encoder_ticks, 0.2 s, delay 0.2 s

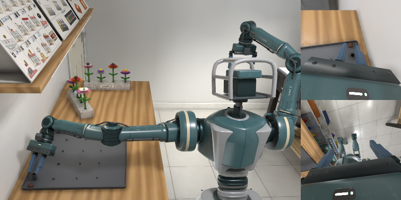R joints 160 15 -131 67 -26 108 -143, 395 -132 397, 0 0 -100, 0 -100 0, 110. L joints 71 105 -84 42 -123 91 98, -31 862 71, -67 25 -70, 35 94 0, 26. Torso joints 299. Base. Camera -1011 464 899, 89 -8 -45, -7 -100 4
3865,2218,562,2810,1749,3280,425,110,2853,3247,1093,2530,652,3085,3158,26,299,0,0,2048

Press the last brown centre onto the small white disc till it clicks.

3864,2218,562,2810,1749,3280,425,110,2853,3235,1088,2503,654,3076,3151,26,299,0,0,2048
